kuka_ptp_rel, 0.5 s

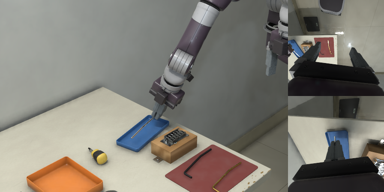R joints -5 48 31 64 -39 37 13, 563 -227 54, 14 -36 -92, -37 84 -39, 4. L joints -10 7 13 110 0 50 10, 394 128 280, 0 0 -100, 0 100 0, 94. Torso joints 753. Camera 1310 887 849, -47 -74 -48, -84 54 -2

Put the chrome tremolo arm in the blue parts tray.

R: PTP_REL {A1 -0.08, A2 2.34, A3 0.86, A4 -1.70, A5 -1.89, A6 -1.29, A7 2.31}
R: GRIP(0.0)
